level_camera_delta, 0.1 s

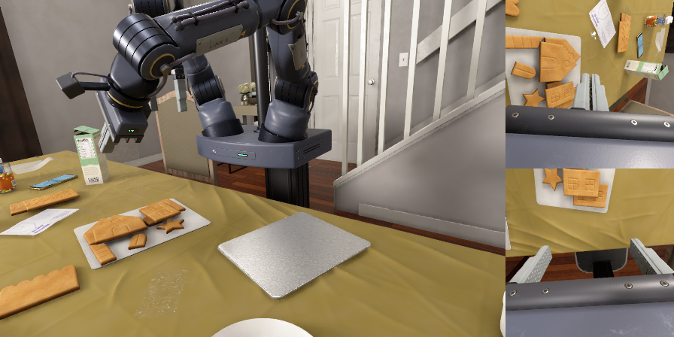R -216 51 751, 0 100 0, -77 0 64, 110. L -284 100 552, -60 69 41, -41 -70 58, 2. Camera 312, -2 29 96, 100 7 0

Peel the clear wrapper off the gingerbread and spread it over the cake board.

R500500500500500500500 L498490502500500500498
